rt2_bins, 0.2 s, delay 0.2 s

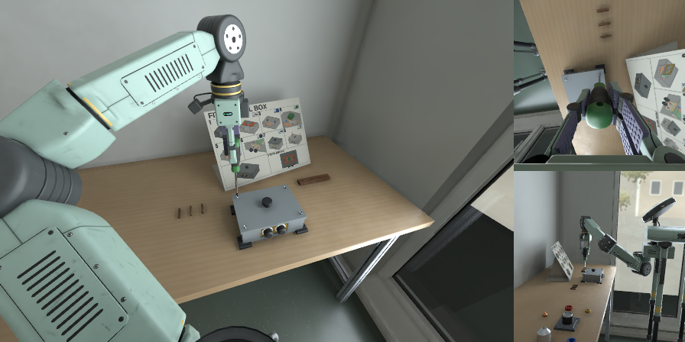R 656 -72 236, 0 0 -100, 99 -15 0, 30. Base. Head -16 37. Camera 240 -23 491, 77 -21 -61, -27 -96 0

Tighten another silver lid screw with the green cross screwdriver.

0 129 129 127 128 129 72 255 128 128 128 128 128
